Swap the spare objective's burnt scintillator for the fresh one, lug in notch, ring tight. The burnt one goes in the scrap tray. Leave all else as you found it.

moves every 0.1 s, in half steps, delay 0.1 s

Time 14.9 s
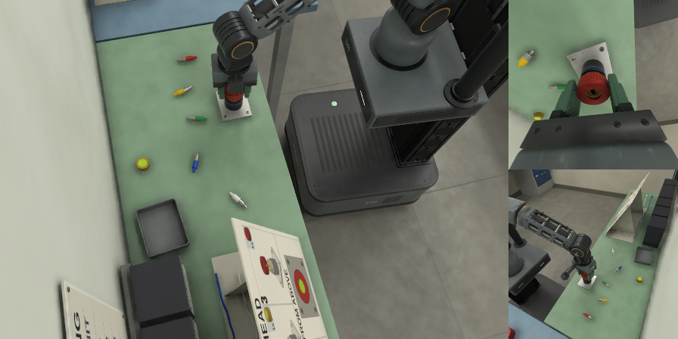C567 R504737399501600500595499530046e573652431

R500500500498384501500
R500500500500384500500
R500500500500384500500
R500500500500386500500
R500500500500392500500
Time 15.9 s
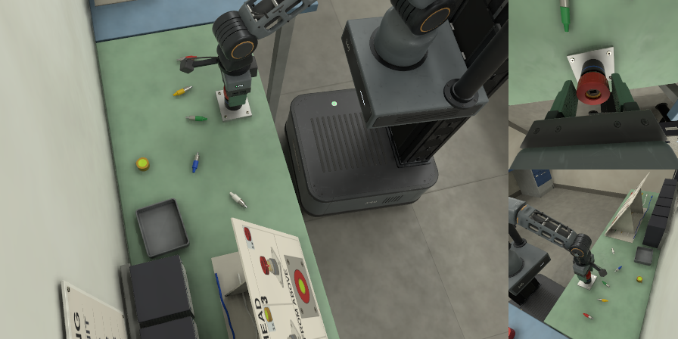C567 R504737399501600500475500597060e573652431

hold
hold
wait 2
R500498500500538500500
R500500500500576500500
R500500500500602500500
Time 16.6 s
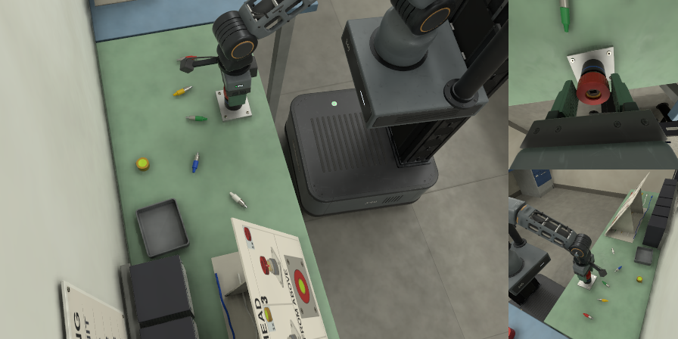C567 R504737399501600500492500600054e573652431

R500500500500610500500
R500500500500616500500
R500500500500616500500
R500500500502616499500
R500500500502616499500
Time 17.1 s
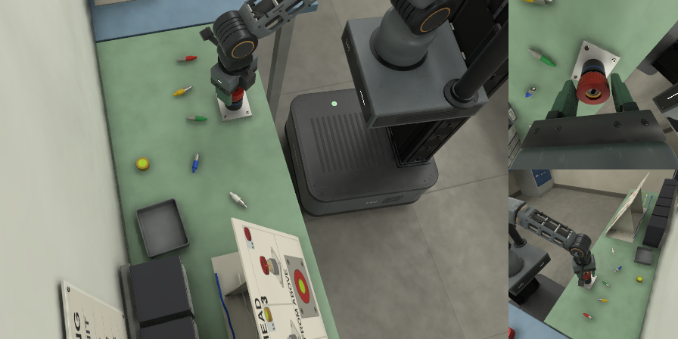C567 R504737399501600500579500561054e573652431

R500500500500616500500
R500500500500616500500
R500500500500616500500
R500500500500614500500
R500500500500614500500
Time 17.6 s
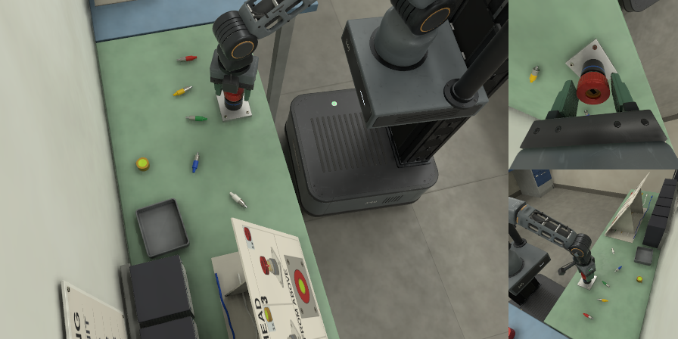C567 R504737399501600500593499462054e573652431

R500498500499616498500
R500500500499618498500
R501500502500616500500
R501500502502616499500
R500500500502616499500
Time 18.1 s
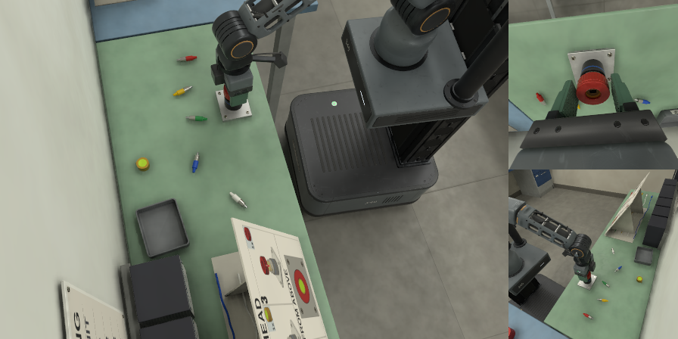C567 R504737399501600500514499401054e573652431

R499500498500616500500
R500500500500614500500
R500500500500606500500
R500500500500594500481
R500500500500562500500
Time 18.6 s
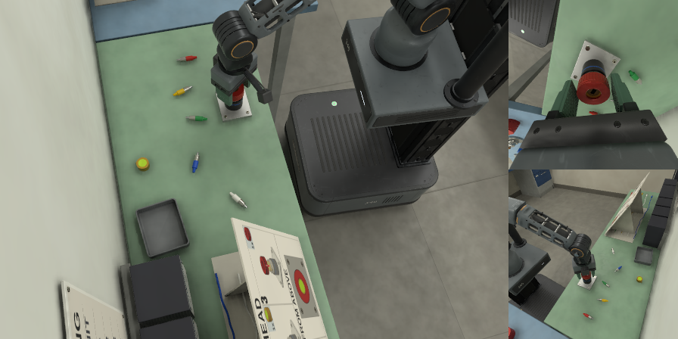C567 R504737399501600500424501434054e573652431

R500498500500528500500
R500500500
hold
hold
R500500500500500500500
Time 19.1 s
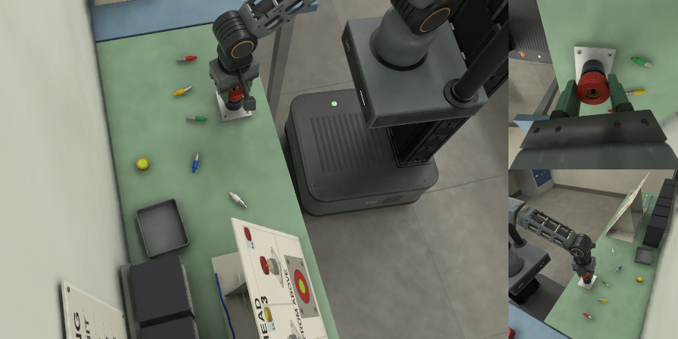C567 R504737399501600500413501451046e573652431

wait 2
R500500500500464500500
R500500500500424500500
R500500500500398500500
R500500500500390500500
R500500500500386500500
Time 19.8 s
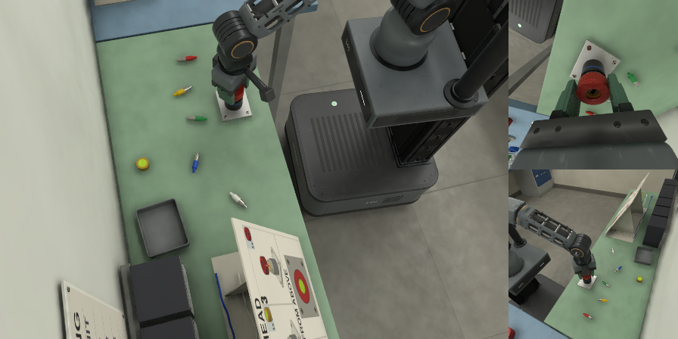C567 R504737399501600500460500408046e573652431

R500500500500384500500
R500500500498384501500
R500500500498384501500
R500500500498382501500
R500500500500384500500
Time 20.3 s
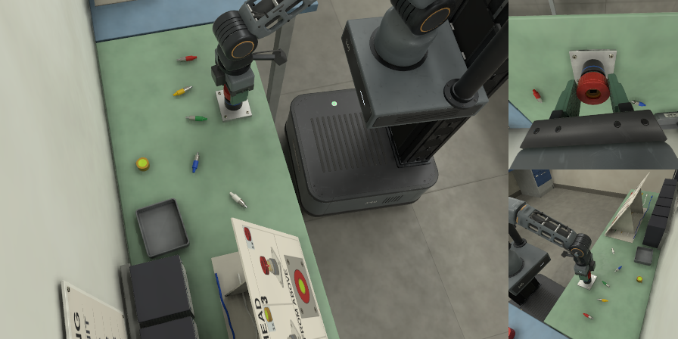C567 R504737399501600500559500419046e573652431

R500500500500384500500
R500500500500384500500
R500500500500384500500
R500500500499384498500
R500500500499384498500
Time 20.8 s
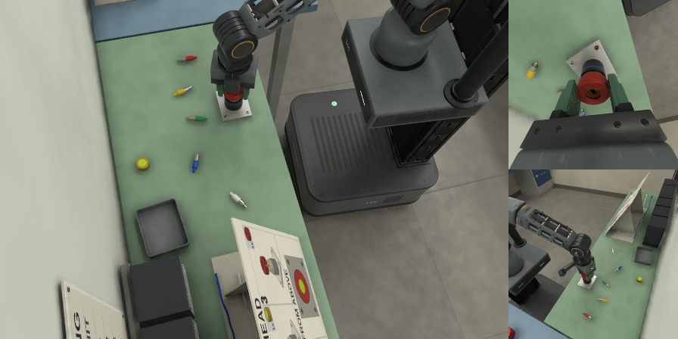C567 R504737399501600500600499510046e573652431

R500500500498382501500
R500500500498382501500
R500500500500384500500
R500500500500384500500
R500500500500386500500
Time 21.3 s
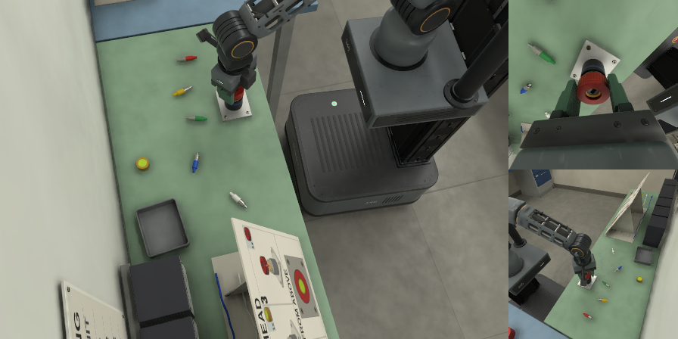C567 R504737399501600500541500591046e573652431

R500500500500394500500
R500500500500408500514
R500500500500440500508
R500500500500470500500
hold
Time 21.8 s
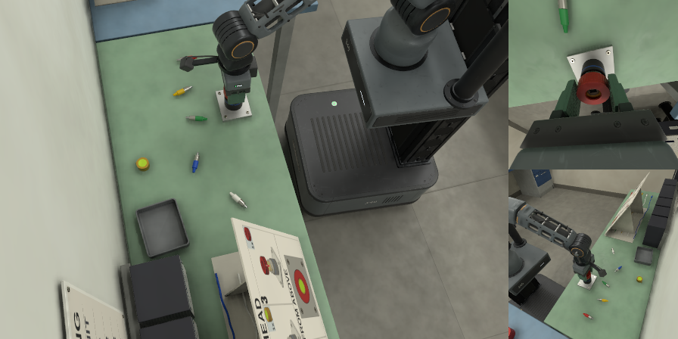C567 R504737399501600500476500597052e573652431

hold
hold
hold
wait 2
R500500500500536500500
R500500500500576500500
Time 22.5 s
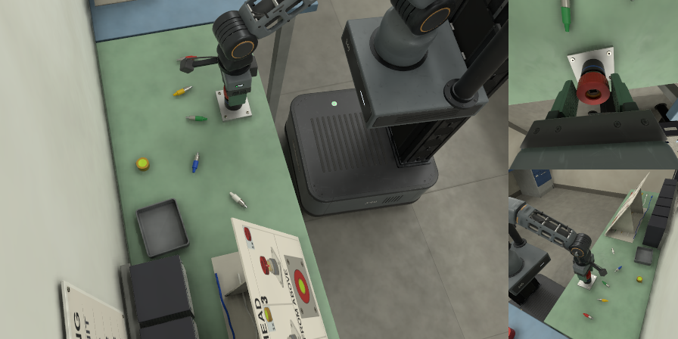C567 R504737399501600500483500599054e573652431

R500500500500602500500
R500500500500610500500
R500500500500614500500
R500500500500616500500
R500500500500616500500
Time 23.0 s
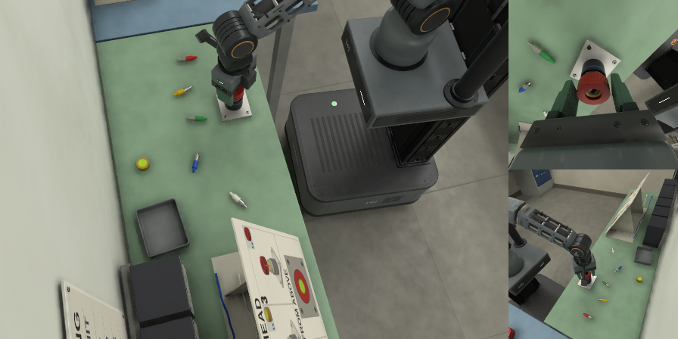C567 R504737399501600500573499569054e573652431

R500500500500616500500
R500500500500614500500
R500500500500616500500
R500498500499616498500
R500498500499616498500
